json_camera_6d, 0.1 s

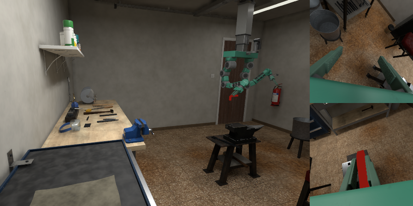R 971 -90 2298, -73 68 -4, -23 -19 95, 21. L 1832 -279 2742, 38 87 -32, -62 -2 -79, 104. Base. Camera 1372, 1 -98 -19
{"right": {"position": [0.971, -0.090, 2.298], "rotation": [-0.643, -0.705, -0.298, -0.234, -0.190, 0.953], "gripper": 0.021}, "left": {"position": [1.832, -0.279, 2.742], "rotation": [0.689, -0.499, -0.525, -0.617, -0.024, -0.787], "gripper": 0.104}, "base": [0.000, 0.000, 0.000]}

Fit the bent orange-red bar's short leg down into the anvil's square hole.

{"right": {"position": [0.970, -0.092, 2.297], "rotation": [-0.642, -0.707, -0.297, -0.234, -0.188, 0.954], "gripper": 0.000}, "left": {"position": [1.831, -0.279, 2.741], "rotation": [0.690, -0.499, -0.524, -0.616, -0.025, -0.787], "gripper": 0.104}, "base": [-0.001, 0.027, 0.012]}
